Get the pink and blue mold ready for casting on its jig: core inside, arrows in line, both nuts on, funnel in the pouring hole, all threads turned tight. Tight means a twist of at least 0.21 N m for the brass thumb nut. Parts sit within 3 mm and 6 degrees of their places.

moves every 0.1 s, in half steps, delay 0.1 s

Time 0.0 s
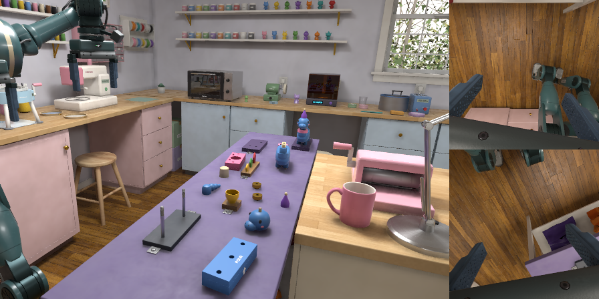C516 R376533408500600500554501584110e339492345 L411520476501600500446500416110e379462544

hold
B502501501
B506505503
B512510506
B519516509
B525521512
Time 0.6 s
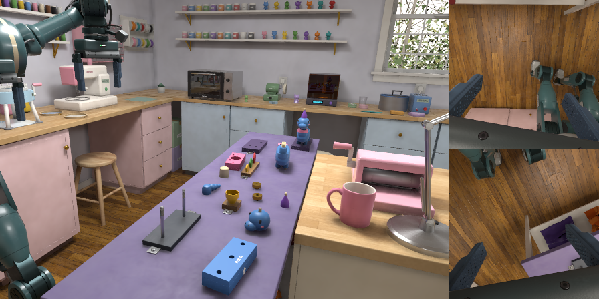C516 R381533409500600500553500585110e343492345 L415520477501600500447501415110e381462545

B530525514
B534528516
B537531518
B540534520
B542537521
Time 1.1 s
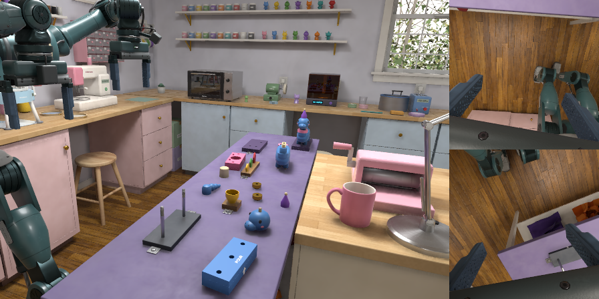C516 R406533417500600500548500588110e370492351 L436520488501600500452501412110e397462553

B544538521
B544537521
B544537522
B542536521
B540534520
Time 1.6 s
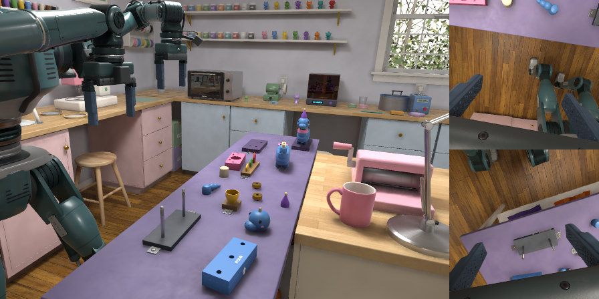C516 R440533431500600500541501591110e409492362 L464520504501600500460500409110e419462565

B537532518
B534529516
B530525514
B525520512
B519515510
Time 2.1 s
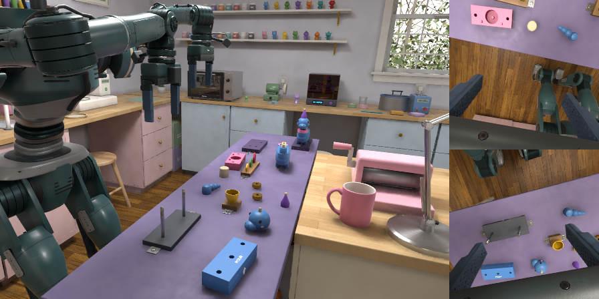C516 R465533444500600499535501594110e440492373 L484520518501600500465500406110e437462577

B512510506
B506506503
hold
hold
hold
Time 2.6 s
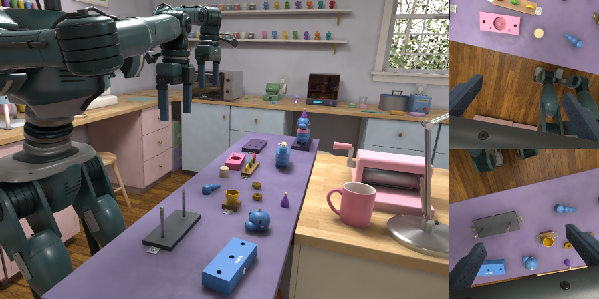C516 R471533447500600499533501594110e449492377 L489520522501600500467500406110e442462581

hold
hold
E498501
E481511
E454527
E428543
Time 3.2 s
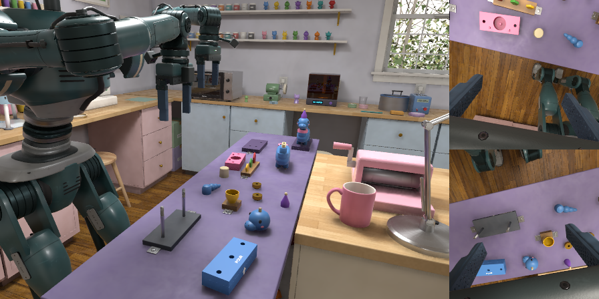C516 R470533447500600500533501594110e449492377 L489520521501600500467500406110e442462581

E418549
E432541
hold
hold
hold
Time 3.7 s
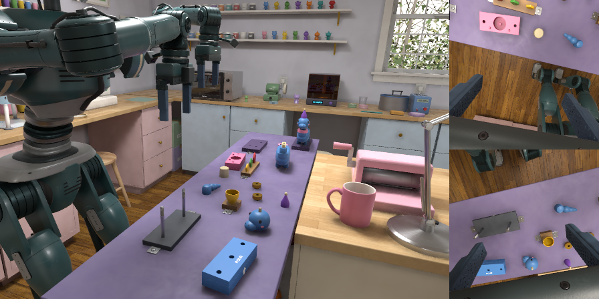C516 R471533447500600500533501594110e449492377 L489520521501600500467500406110e442462581

hold
hold
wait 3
L502500504500496500500
L506502508498490500500
L509506514498484498500
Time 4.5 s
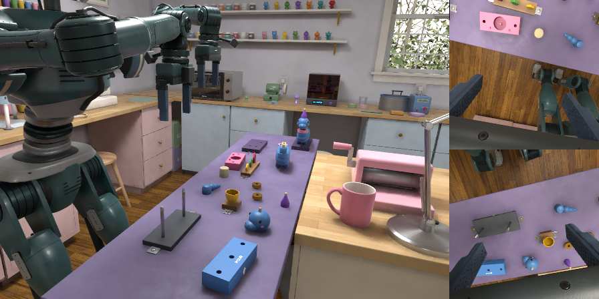C516 R471533447500600500533501594110e449492377 L489520522501600500468500405110e442462581

L513508522496476498500
L515510527496470498500
L517514531494464498500
L519518533494458500500
L521524535494454500500e491534516
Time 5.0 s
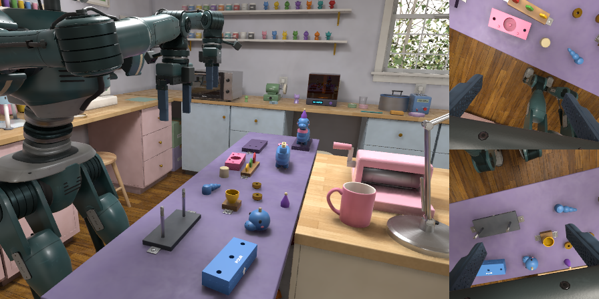C516 R471533447500600500533500594110e449492377 L492522528503600496492496400110e439468584

L523530535492452500500e493546518
L523536533492450502500e495548516
L521540529492448504500e500548512
L521546525494448506500e502550512
L523550519494450506500e508550508
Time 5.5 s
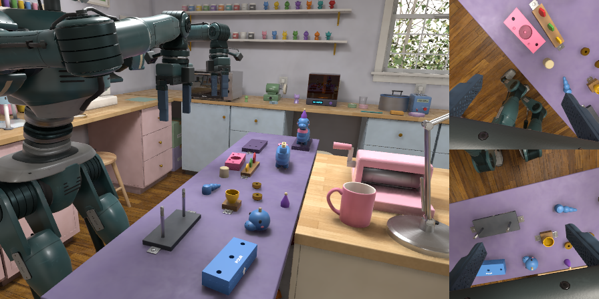C516 R470533447500600500533501594110e449492377 L498531538504599490538489408110e437479589

L523552513496452508500e516550503
L522550507498454508500e522546499
L522550503500456508500e524538497
L522550499502458508500e526534495
L522546495504462508500
